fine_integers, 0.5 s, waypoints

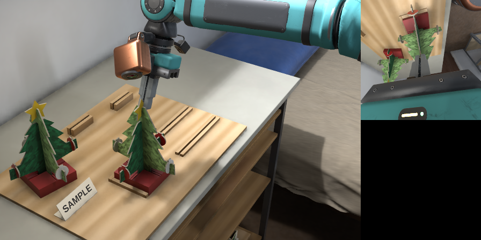R 633 51 214, 3 37 -93, -100 9 0, 3. Camera 134 877 842, 36 -73 -57, -89 -45 1
63261,5061,21381,-19180,20895,3734,252

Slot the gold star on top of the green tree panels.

63260,4828,21714,-19180,20903,3740,2353
